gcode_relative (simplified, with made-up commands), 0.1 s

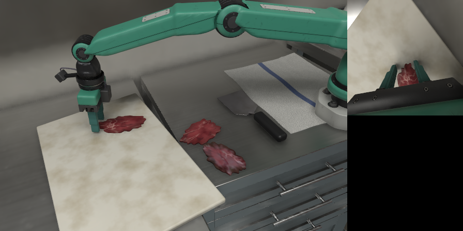R 630 297 32, 11 5 -99, 40 -92 0, 45. Camera 129 760 507, 39 -70 -60, -90 -42 -9

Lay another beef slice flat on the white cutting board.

G91 G1 X0.1 Y0.2 Z-0.4 A0.0 B0.0 C0.0 S68.0
